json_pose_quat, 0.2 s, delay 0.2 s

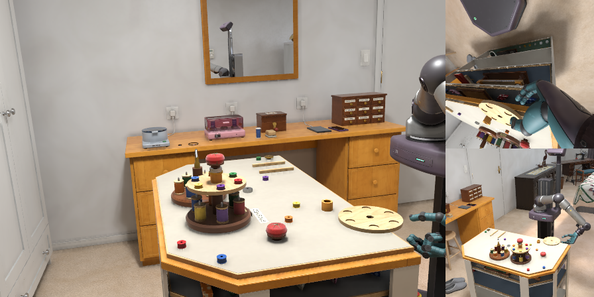R 375 361 16, 61 -79 1, 0 -1 -100, 36, tips 15 21 124, 24 72 125, 6 72 125, -10 40 66, -21 39 60. Base. Camera 972 1120 432, -19 -96 -23, -98 21 -5
{"arm": {"position": [0.375, 0.361, 0.016], "rotation": [0.228, -0.228, 0.667, -0.672], "gripper": 0.036, "thumb": [0.015, 0.021, 0.124], "index": [0.024, 0.072, 0.125], "middle": [0.006, 0.072, 0.125], "ring": [-0.010, 0.040, 0.066], "little": [-0.021, 0.039, 0.060]}, "base": [0.000, 0.000, 0.000]}

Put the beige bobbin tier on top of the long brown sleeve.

{"arm": {"position": [0.397, 0.332, 0.017], "thumb": [0.015, 0.022, 0.124], "middle": [0.006, 0.072, 0.124], "ring": [-0.010, 0.040, 0.065], "little": [-0.021, 0.039, 0.059]}}
